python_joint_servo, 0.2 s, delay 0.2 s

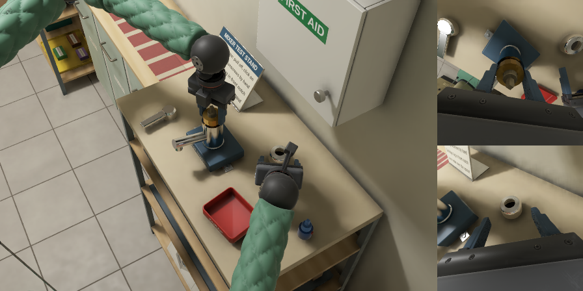R joints 76 27 -81 89 -90 38 -16, 902 120 61, 28 77 -57, 94 -34 0, 79. L joints 98 51 -93 108 95 -91 -79, 754 249 141, 0 0 -100, 70 -72 0, 48. Torso joints 607. Base. Camera 605 -571 1090, 12 60 -79, 98 -21 -1
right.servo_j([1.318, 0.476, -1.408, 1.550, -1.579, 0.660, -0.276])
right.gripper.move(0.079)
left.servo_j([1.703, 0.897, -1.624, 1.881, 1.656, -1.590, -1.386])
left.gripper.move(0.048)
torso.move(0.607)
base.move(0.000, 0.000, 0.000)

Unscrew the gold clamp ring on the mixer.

right.servo_j([1.318, 0.476, -1.407, 1.550, -1.578, 0.661, -0.277])
left.servo_j([1.719, 0.899, -1.644, 1.881, 1.669, -1.571, -0.477])
left.gripper.move(0.038)
